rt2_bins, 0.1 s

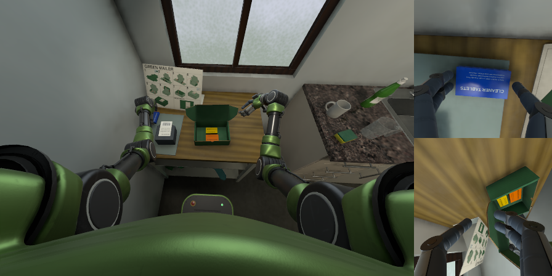R 674 -198 170, 5 62 -78, -94 29 16, 39, tips 0 -28 146, 12 28 146, -12 28 146. L 699 424 36, 1 18 -98, 100 -6 0, 104, tips 0 61 145, 12 -60 146, -12 -60 147. Base. Camera 100 3 864, 46 2 -89, 4 -100 0

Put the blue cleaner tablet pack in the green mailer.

0 128 128 128 128 128 128 176 128 128 128 128 128 128 128 128 128 128 128 128 128 128 128 62 128 127 128 128 130 128 128 129 128 128 128 128
